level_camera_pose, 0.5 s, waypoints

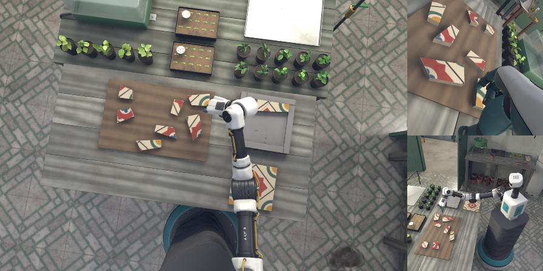R 49 1127 216, -1 100 1, -96 -1 28, 48, tips 15 4 124, 15 90 126, 6 43 74, -10 40 66, -21 39 59. Base. Camera 2042, 0 99 10, 100 0 0
R512782304499600501404499528048t500500500i500500500m500500500r500500500l500500500 B500500500

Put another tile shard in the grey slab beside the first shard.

R489785301493596526402498480049r500501499
